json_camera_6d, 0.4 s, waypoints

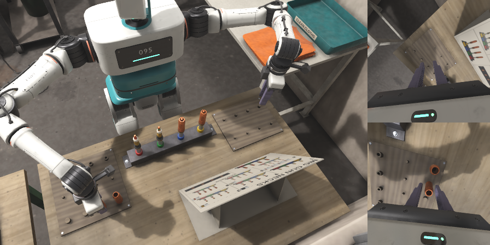R -295 288 925, -3 52 86, 49 76 -44, 42. L 313 -97 1034, -3 52 85, -13 85 -52, 29. Base. Camera 991, 3 -52 -85
{"right": {"position": [-0.295, 0.288, 0.925], "rotation": [0.872, -0.404, 0.278, 0.489, 0.755, -0.436], "gripper": 0.042}, "left": {"position": [0.313, -0.097, 1.034], "rotation": [0.991, 0.128, -0.037, -0.128, 0.846, -0.518], "gripper": 0.029}, "base": [0.000, 0.000, 0.000]}

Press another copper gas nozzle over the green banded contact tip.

{"right": {"position": [-0.295, 0.291, 0.930], "rotation": [0.871, -0.404, 0.278, 0.489, 0.753, -0.440], "gripper": 0.002}, "left": {"position": [0.313, -0.097, 1.034], "rotation": [0.991, 0.128, -0.037, -0.128, 0.846, -0.518], "gripper": 0.029}, "base": [0.000, 0.000, 0.000]}
